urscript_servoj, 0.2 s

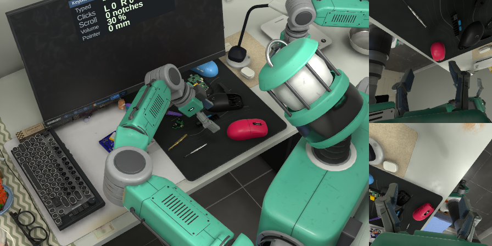R joints 164 94 24 131 -88 -98 -42, 325 -468 891, 0 0 -100, -99 14 0, 116. L joints 95 -2 80 72 -45 -67 -74, 417 -165 890, -44 -43 -79, 69 -72 1, 76. Torso joints 226. Base. Camera -86 709 2050, 37 -53 -76, -83 -56 -1
servoj([2.8710, 1.6338, 0.4167, 2.2806, -1.5274, -1.7147, -0.7388]) # right
rq_move(1) # right
servoj([1.6640, -0.0434, 1.3959, 1.2483, -0.7935, -1.1678, -1.2849]) # left
rq_move(89) # left
set_torso([0.226])
set_base([0.000, 0.000, 0.0000])

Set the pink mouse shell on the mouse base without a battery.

halt
